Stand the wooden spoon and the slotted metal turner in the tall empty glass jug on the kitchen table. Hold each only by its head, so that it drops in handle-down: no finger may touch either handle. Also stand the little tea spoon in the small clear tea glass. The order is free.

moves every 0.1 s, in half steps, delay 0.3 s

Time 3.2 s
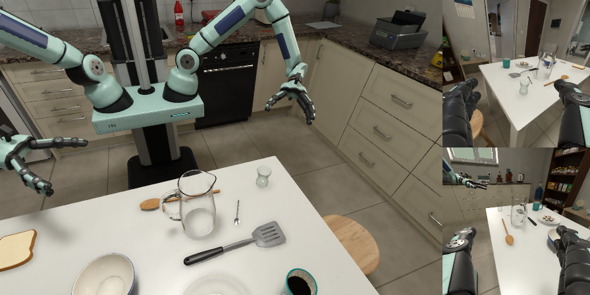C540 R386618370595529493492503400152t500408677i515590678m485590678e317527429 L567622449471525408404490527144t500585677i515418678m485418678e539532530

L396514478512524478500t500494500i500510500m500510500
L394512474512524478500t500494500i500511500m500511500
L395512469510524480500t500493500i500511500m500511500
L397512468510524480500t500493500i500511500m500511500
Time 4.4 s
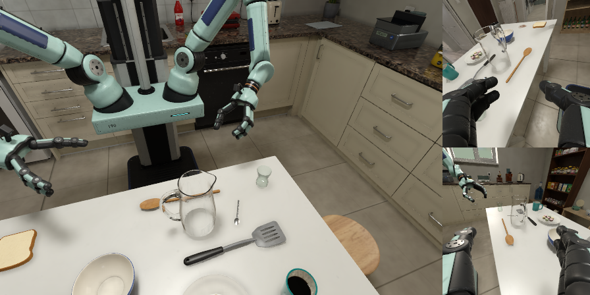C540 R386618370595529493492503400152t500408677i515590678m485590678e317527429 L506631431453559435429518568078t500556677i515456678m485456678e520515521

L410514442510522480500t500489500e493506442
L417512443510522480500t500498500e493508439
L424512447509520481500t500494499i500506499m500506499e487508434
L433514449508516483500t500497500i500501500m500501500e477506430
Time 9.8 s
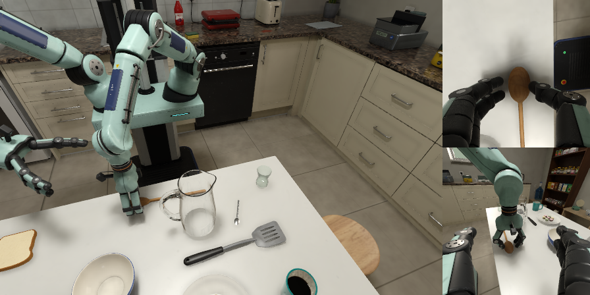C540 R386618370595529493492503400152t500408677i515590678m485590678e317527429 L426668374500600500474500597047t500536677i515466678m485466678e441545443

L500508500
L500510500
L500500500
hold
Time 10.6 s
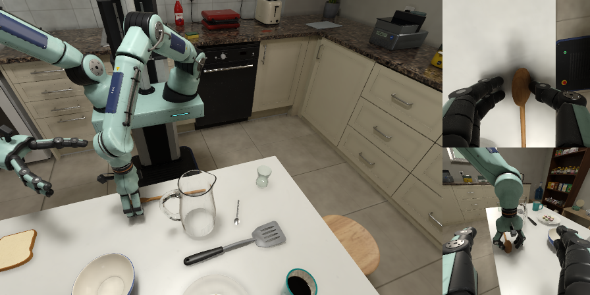C540 R386618370595529493492503400152t500408677i515590678m485590678e317527429 L426670374500600500474500597048t500536677i515466678m485466678e441546442

Lt500498500i500502500m500502500
Lt500495500i500505500m500505500
L500500500t500495500
Lt500495500i500505500m500505500
Lt500495500i500505500m500505500
Lt500495500i500505500m500505500
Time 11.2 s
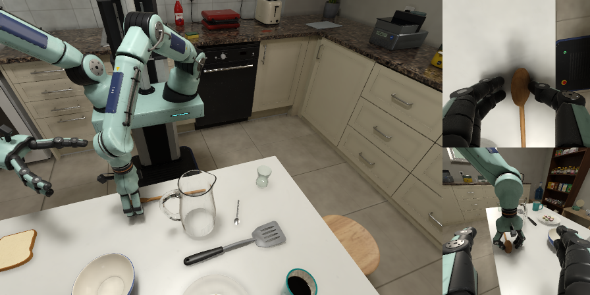C540 R386618370595529493492503400152t500408677i515590678m485590678e317527429 L426670374500600500474500597042t500533677i515469678m485469678e441546442

Lt500495500i500505500m500505500
Lt500495500i500505500m500505500
Lt500495500i500504500m500504500
Lt500495500i500505500m500505500
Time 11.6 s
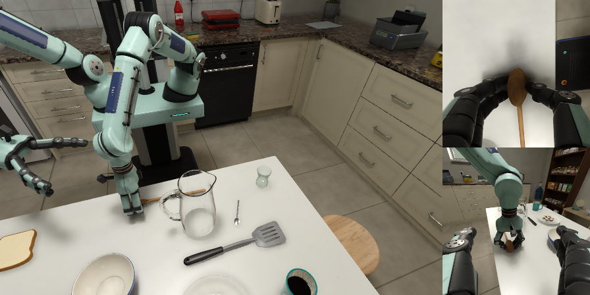C540 R386618370595529493492503400152t500408677i515590678m485590678e317527429 L426670374500600500474500597031t500528677i515474678m485474678e441546442

Lt500494500i500505500m500505500
Lt500494500i500505500m500505500
Lt500494500i500505500m500505500
Lt500494499i500505500m500499500
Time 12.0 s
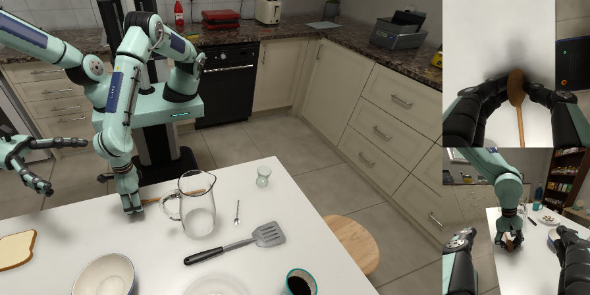C540 R386618370595529493492503400152t500408677i515590678m485590678e317527429 L426670374500600500474500597020t500522677i515480678m485480678e441546442

Lt500493499i500500499
Li500499500
Lt500495498i500506498m500506499
Lt500489495i500514495m500512496
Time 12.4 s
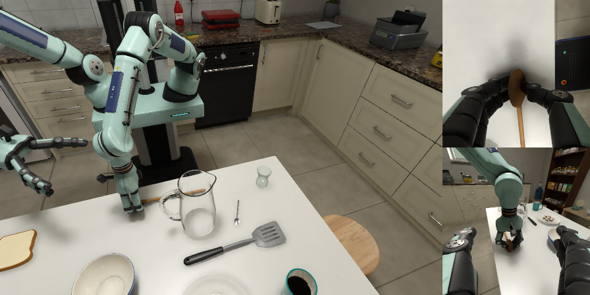C540 R386618370595529493492503400152t500408677i515590678m485590678e317527429 L426670374500600500474499597013t500519677i515484679m485482678e441546442

Lt500482491i500519492m500517493
Lt500483492m500514495
Li500513495
hold
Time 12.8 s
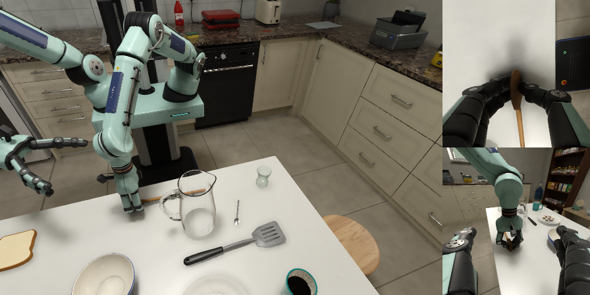C540 R386618370595529493492503400152t500408677i515590678m485590678e317527429 L426670374500600500474500597002t500512675i515488676m485487677e441546442

hold
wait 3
L501488499
L501472499497500503500
L503446497496500507500
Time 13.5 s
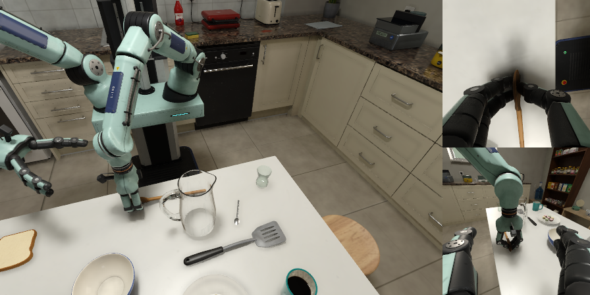C540 R386618370595529493492503400152t500408677i515590678m485590678e317527429 L426670374500600500474500597000t500511674i515490676m485489676e441546442

L507424495495498512500t500484493m500511495
L510406492492496517500
L512398492490494520500
L517394491490494520500
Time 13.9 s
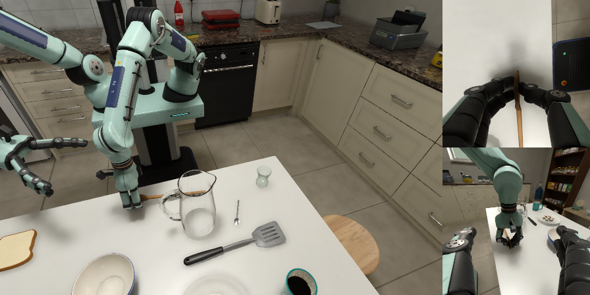C540 R386618370595529493492503400152t500408677i515590678m485590678e317527429 L426662373496600498474501597000t500512675i515490676m485489676e446539446

L517394491491496522500
L518394489491496522500
L521394489491494522500
L525396490490494523500
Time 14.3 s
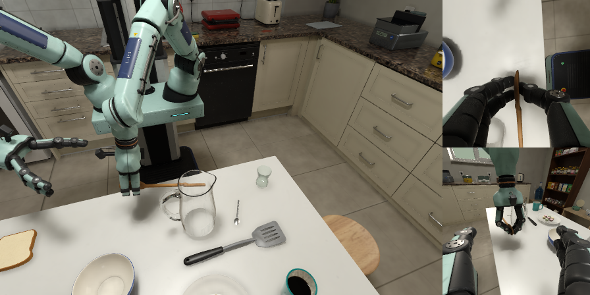C540 R386618370595529493492503400152t500408677i515590678m485590678e317527429 L429640371483598490470504595000t500511675i515490676m485489676e459527455

L525396490490496523500
L528398490488496522500
L528398490488494522500
L531398490490494523500t500484492i500512496m500512495
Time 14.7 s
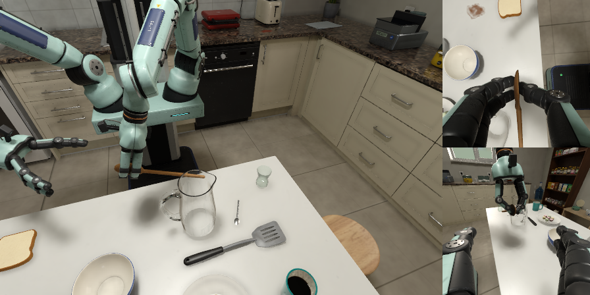C540 R386618370595529493492503400152t500408677i515590678m485590678e317527429 L432621369469594483466506594000t500511675i515490676m485489676e469521462

L534398490490496523500
L536400490488496525500
L538400488488494525500
L539402490488494525500
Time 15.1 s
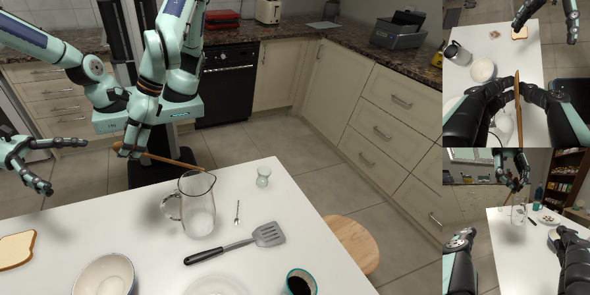C540 R386618370595529493492503400152t500408677i515590678m485590678e317527429 L438599367456586474461508592000t500511675i515490676m485489676e480515470

L542404487488494525500
L543406485487494526500
L547408484487494526500
L550408481486494528500
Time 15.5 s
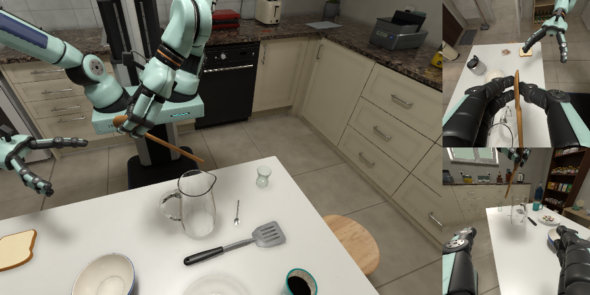C540 R386618370595529493492503400152t500408677i515590678m485590678e317527429 L446575364442573464456509589000t500511675i515490677m485489676e490513478

L553414475486494530500
L556434465484494532500
L559458459484492532500
L556492465484492532500e536524487
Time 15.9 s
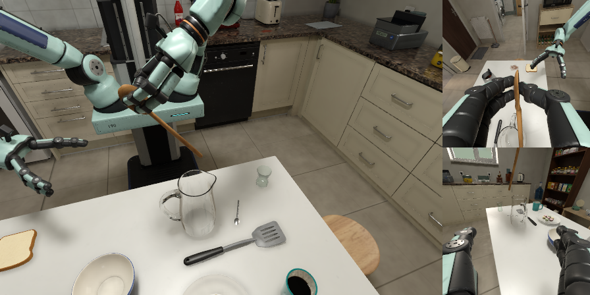C540 R386618370595529493492503400152t500408677i515590678m485590678e317527429 L455557361432559456451508587000t500511675i515490677m485489676e496514480

L553518478486492528500
L541530491490494520500
L527524497492496515500
L511512499
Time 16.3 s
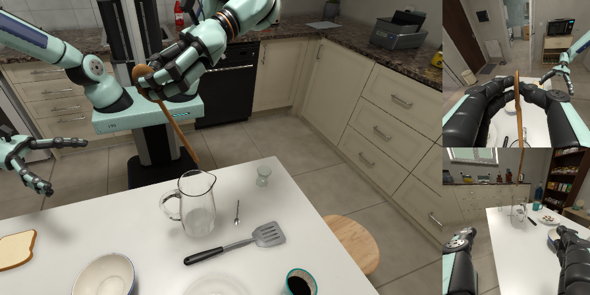C540 R386618370595529493492503400152t500408677i515590678m485590678e317527429 L468547353423535446444505583000t500511675i515490677m485489676e505520477

hold
hold
hold
hold
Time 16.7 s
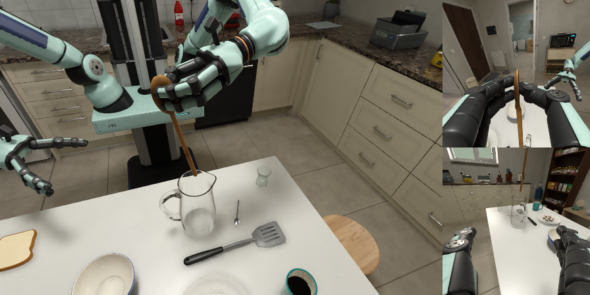C540 R386618370595529493492503400152t500408677i515590678m485590678e317527429 L473551352422526443442504581000t500511675i515490677m485489676e508521478

L499512504m500513494
L498526509
L498546509501500499500
L499564507
L500584503503500497500
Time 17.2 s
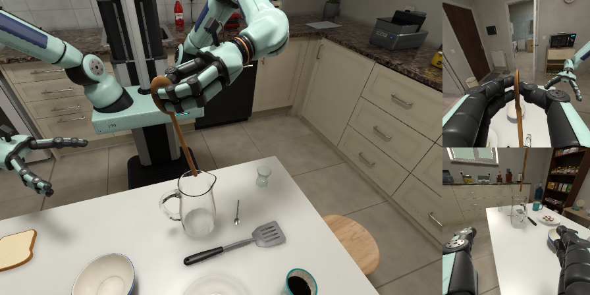C540 R386618370595529493492503400152t500408677i515590678m485590678e317527429 L473553352422526443442504581000t500511675i515490677m485489676e509521478

L503596500506500497500
L503602497
L504602498503500497500
L503600500504500496500
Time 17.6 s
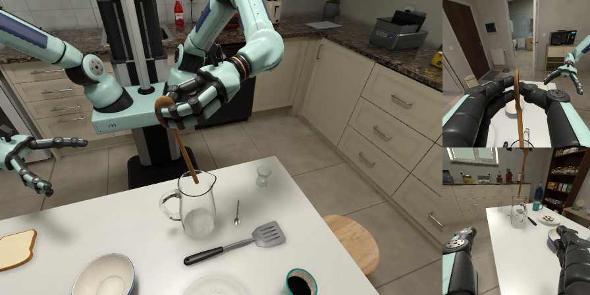C540 R386618370595529493492503400152t500408677i515590678m485590678e317527429 L473565354423527443442504581000t500511675i515490677m485489676e510523478

L503594500
L501584499503500497500
L501574499503498497500
L500562500
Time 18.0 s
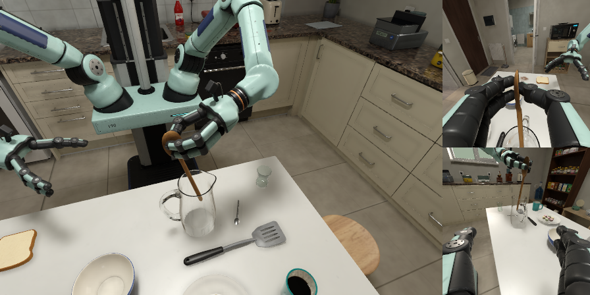C540 R386618370595529493492503400152t500408677i515590678m485590678e317527429 L473586353423531444442503581000t500511675i515490677m485489676e514529472

L501552501501500499500
L503542500503500500500
L503532500
L500520500501500499500
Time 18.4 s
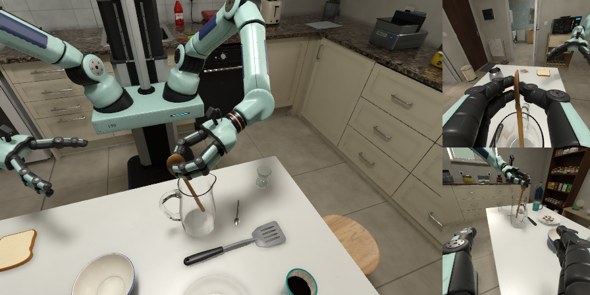C540 R386618370595529493492503400152t500408677i515590678m485590678e317527429 L473603353424532444441503581000t500511675i515490677m485489676e517535468

L500512500
hold
hold
hold
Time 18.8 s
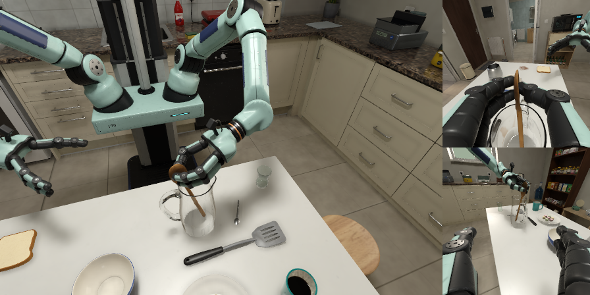C540 R386618370595529493492503400152t500408677i515590678m485590678e317527429 L474610353424533444442502581000t500511675i515490677m485489676e519539466

Lt500489496i500508497m500508497
Lt500507504i500487505m500487505
L500500500t500539511i500466509m500466509
Lt500568505i500434504m500433504
Lt500564498i500443499m500436498
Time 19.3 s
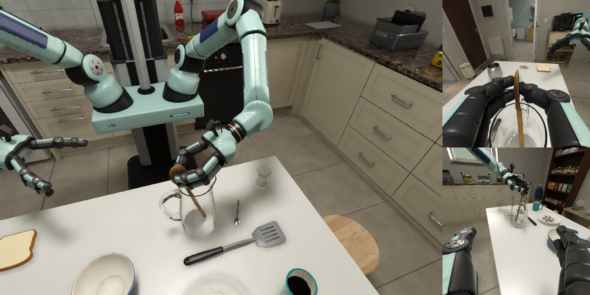C540 R386618370595529493492503400152t500408677i515590678m485590678e317527429 L474611353424534444442502581000t500512675i515490677m485489676e519539466

Lt500537494i500463496
Lt500520494i500476494m500479494
Lt500511496
Lt500508496
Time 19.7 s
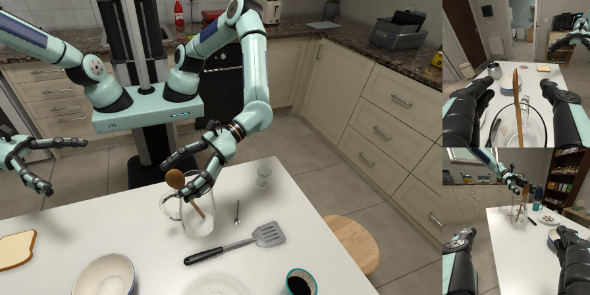C540 R386618370595529493492503400152t500408677i515590678m485590678e317527429 L474611353424534444442502581130t500578682i515428683m485423683e518539466

L506498505t500499498i500500498m500502499
L516496512t500493500i500506499m500506500
L532492524503496497500t500490500i500509499m500509500
L547490538504492493500t500490500i500510500m500510500
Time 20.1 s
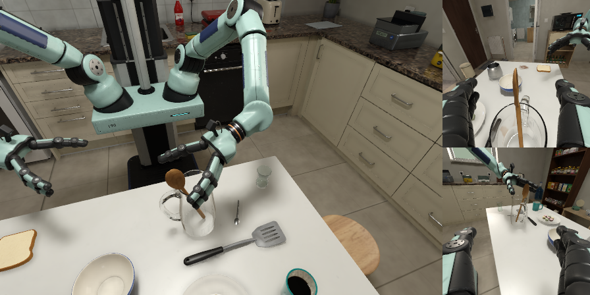C540 R386618370595529493492503400152t500408677i515590678m485590678e317527429 L474611353424534444442502581152t500592677i515411679m485410678e519539466

L554488544508486488500t500491500i500510500m500510500
L551492542512478481500t500493500i500510500m500510500
L544494538516474477500t500494500i500510500m500510500
L540494536516474477500t500494500i500511500m500510500
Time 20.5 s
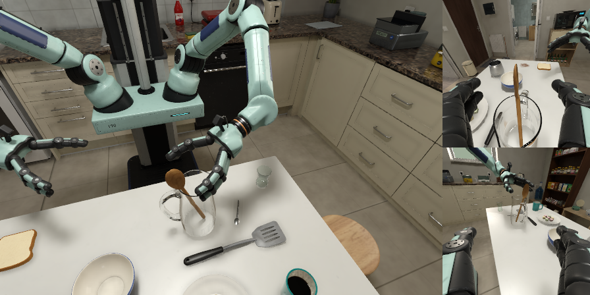C540 R386618370595529493492503400152t500408677i515590678m485590678e317527429 L480609357427536443439503579138t500581677i515421678m485420679e520535471

L541498535516472477500t500493500i500511500m500511500
L543504536516472477500t500493500i500511500m500511500
L541510538516472477500t500492500i500511500m500511500
L541520538516472477500t500492500i500511500m500511500
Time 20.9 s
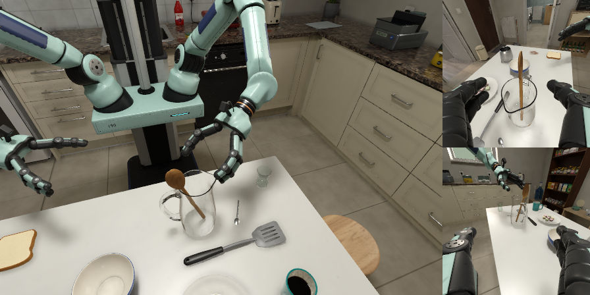C540 R386618370595529493492503400152t500408677i515590678m485590678e317527429 L491608366444552435427505568117t500572677i515433678m485433679e515523483

L536534535516472477500t500492499i500512497m500511499
L527550533517472478500t500491500i500512492m500511494
L515562528517470478500t500491500i500511488m500511489
L507574522517470478500t500491500i500510485m500510485
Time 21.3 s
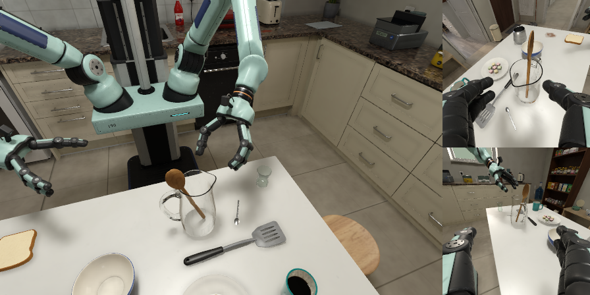C540 R386618370595529493492503400152t500408677i515590678m485590678e317527429 L500611373467566432415511552094t500563677i515447678m485446679e508514491

L501582520517470478500t500491496i500510489m500510487
L502590521516468479500t500490491i500510494m500510492
L508596524513468480500t500489487i500510499m500510498
L517604523513470482500t500490486i500511500m500510500
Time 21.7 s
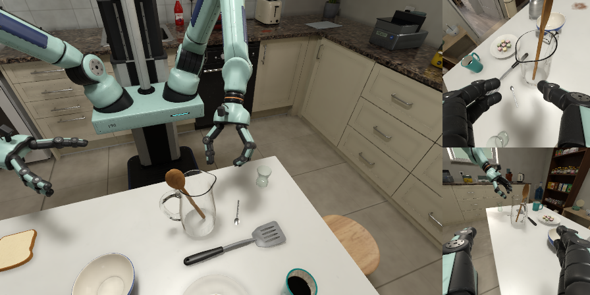C540 R386618370595529493492503400152t500408677i515590678m485590678e317527429 L505623380492577436408520535067t500552677i515463666m485462667e500511489

L521602519513472485500t500490490i500505500m500506500
L520596510511476488500t500492495i500505500m500505500e481550423
L514576502507482493500t500493499m500504500
L508552500504488496500t500494500
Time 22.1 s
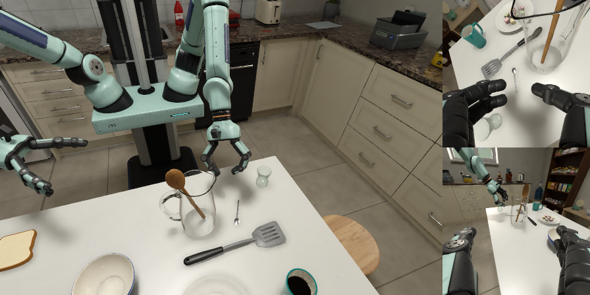C540 R386618370595529493492503400152t500408677i515590678m485590678e317527429 L509646385518583447406530515038t500536661i515477660m485475661e489517471

L503526497t500494500
L499512499500496500500t500494500
L500506500500498500500t500495500m500501500
Lt500500499i500501500
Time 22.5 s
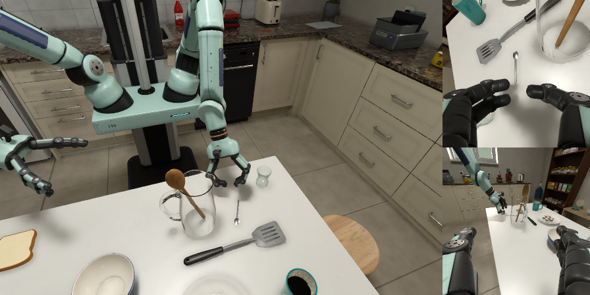C540 R386618370595529493492503400152t500408677i515590678m485590678e317527429 L512659386528584453406534506026t500528659i515480660m485479660e488524462

Lt500498499i500503499m500503499
Lt500501500i500501500m500501500
Lt500497500i500502499m500502499
L501502499501500501500t500498500i500499500m500499500
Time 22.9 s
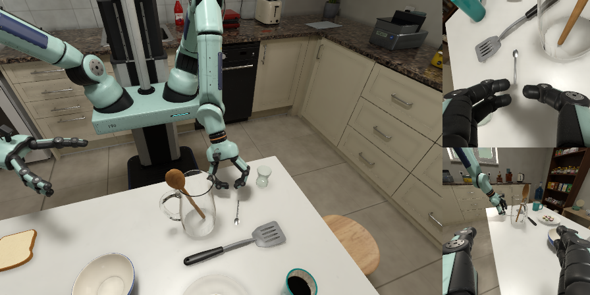C540 R386618370595529493492503400152t500408677i515590678m485590678e317527429 L512661385529584454406534504020t500523658i515480660m485480660e488525461

L504502496506500503500
L506506497507500504500
L504506496509500505500
L505506494509500505500
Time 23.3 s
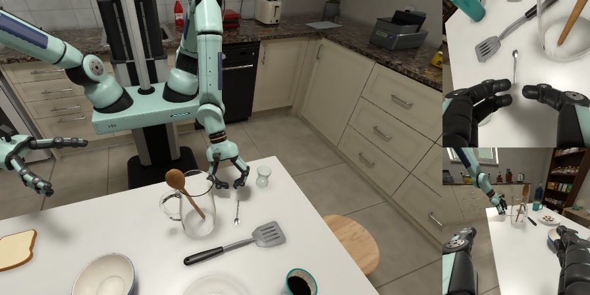C540 R386618370595529493492503400152t500408677i515590678m485590678e317527429 L512661385528584454406534505017t500521658i515482660m485482660e486525460

L504506490509500505500
L505506491509500505500e390530457
L506500484509500505500e385542454
L508500480512500508500e403556455
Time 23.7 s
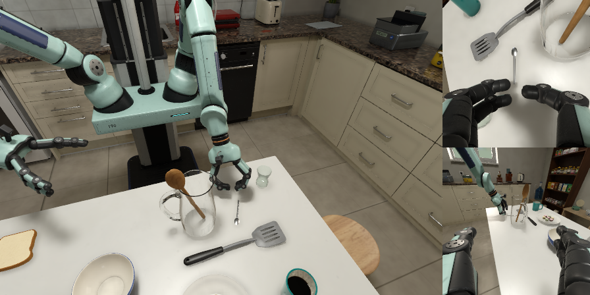C540 R386618370595529493492503400152t500408677i515590678m485590678e317527429 L513662384525588459405530506017t500521658i515481660m485481660e478526457

L511508483519500512500e441560457
L513516482523500513500e478562459
L515520481526500516500
L512526481530500517500
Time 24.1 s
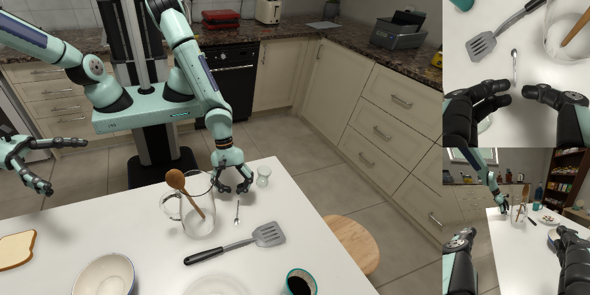C540 R386618370595529493492503400152t500408677i515590678m485590678e317527429 L514663381521592465404525509017t500521658i515481660m485481660e456535448

L512528484532500518500
L508530488528500517500
L507528493520500513500
L503522497512500508500
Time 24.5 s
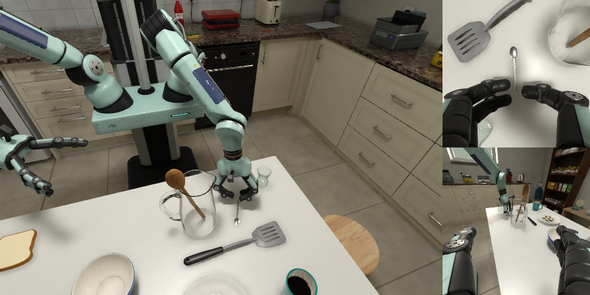C540 R386618370595529493492503400152t500408677i515590678m485590678e317527429 L517668378509599487401510513017t500521658i515481660m485481660e457553436

L500514497
L499508499
hold
hold
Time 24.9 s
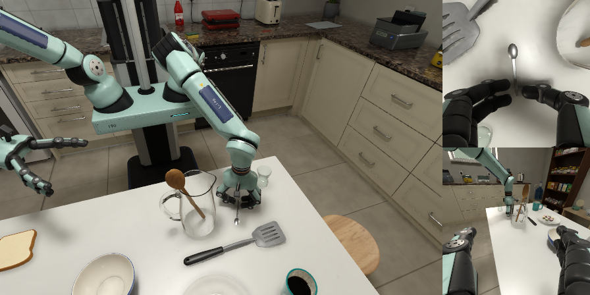C540 R386618370595529493492503400152t500408677i515590678m485590678e317527429 L518673377501600500401501513017t500521658i515481660m485481660e463560433

hold
L500500500
L500504500
L501508501
L501510501
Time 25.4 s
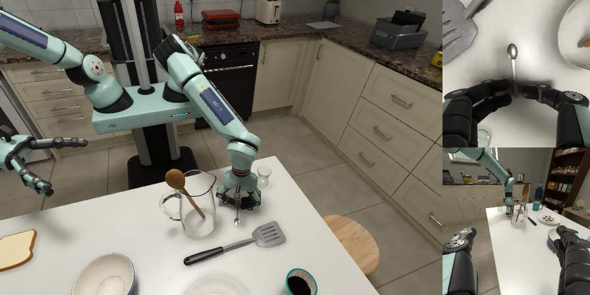C540 R386618370595529493492503400152t500408677i515590678m485590678e317527429 L517674376501600500401501513017t500521658i515481660m485481660e463561432

L500508500
L500500500t500500501
hold
hold
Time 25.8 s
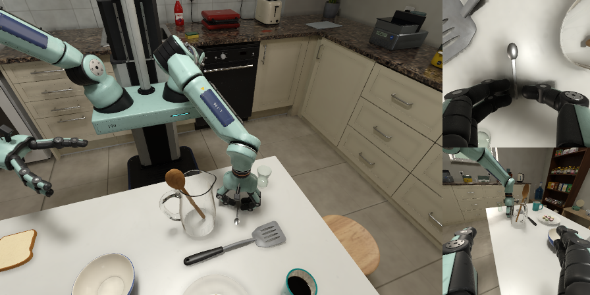C540 R386618370595529493492503400152t500408677i515590678m485590678e317527429 L518675376501600500401501513017t500521658i515481660m485481660e463562432

Lt500501501
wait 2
Lt500500501
Lt500496500i500504500m500504500
Lt500495500m500505500
Li500505500
L500500500t500497500i500505500m500505500
Lt500497500m500505500
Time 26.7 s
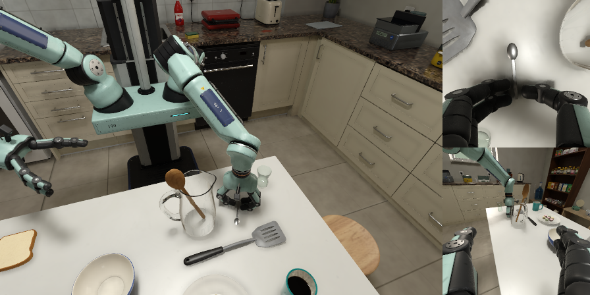C540 R386618370595529493492503400152t500408677i515590678m485590678e317527429 L517675376501600500401501513013t500519658i515483660m485482660e464562432

L500502500t500497500i500505500m500505500
Lt500497500i500505500m500505500
Lt500496500m500504500
Li500503500
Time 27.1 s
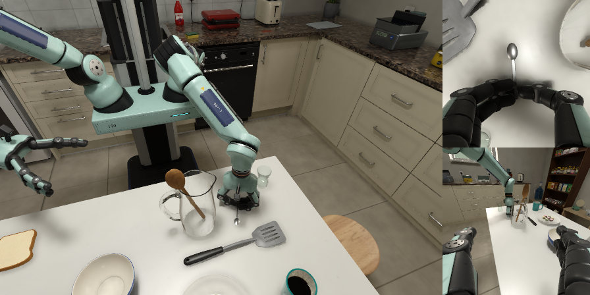C540 R386618370595529493492503400152t500408677i515590678m485590678e317527429 L517675376501600500401501513003t500514658i515488660m485488660e463562432

Lt500500499i500500499m500501499
L500502500t500498498i500502498m500502498
Lm500503498
Lt500497498i500503499
hold
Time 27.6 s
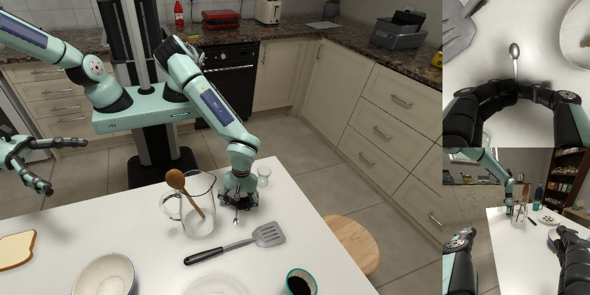C540 R386618370595529493492503400152t500408677i515590678m485590678e317527429 L517675376501600500401501513000t500512659i515491660m485491660e463562432

hold
hold
hold
L504494501500504500500
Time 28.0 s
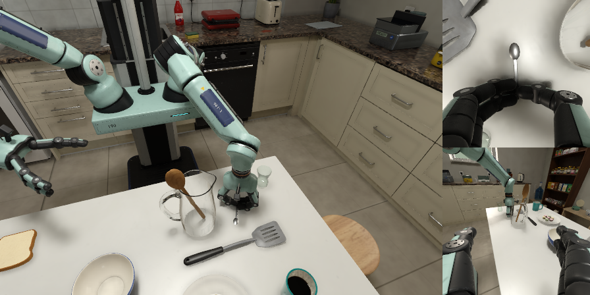C540 R386618370595529493492503400152t500408677i515590678m485590678e317527429 L518675376501600500401501513000t500513658i515491660m485491660e464562432

L510484501500510500500
L517478499500520500500
L523476499500528500500
L528476499500532500500
L530478497501536499500
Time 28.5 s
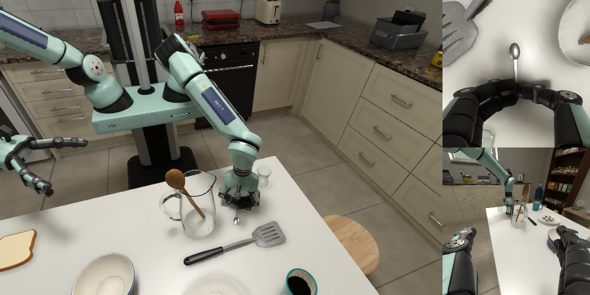C540 R386618370595529493492503400152t500408677i515590678m485590678e317527429 L519673376501600500402501521000t500513658i515491660m485491660e465560433

L531480499501538499500
L531480499501538499500
L530480497501538496500
L529480494501538496500
